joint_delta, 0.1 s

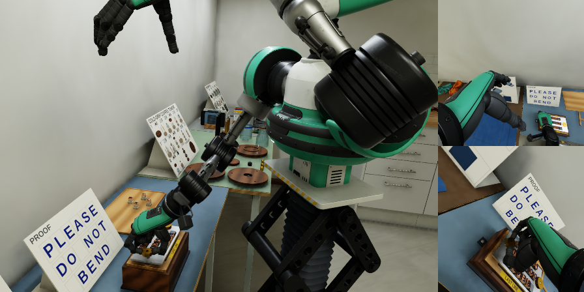R joints 28 15 -61 101 -10 -95 70, 430 -24 95, 1 -13 -99, 97 -26 4, 10, tips 17 29 107, 18 63 108, 6 45 63, -10 43 56, -22 42 51. L joints 103 43 -56 105 83 -95 68, 453 84 595, 0 -35 -94, -100 0 0, 96, tips 15 12 123, 21 -106 124, 4 -106 125, -13 -107 122, -28 -104 102. Torso joints 346. Base. Camera 524 677 611, -34 -89 -31, -94 34 6

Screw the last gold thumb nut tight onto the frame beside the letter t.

R498499499495498506503490t500504498i501491496m500500500r500500499l501499500 B500500500
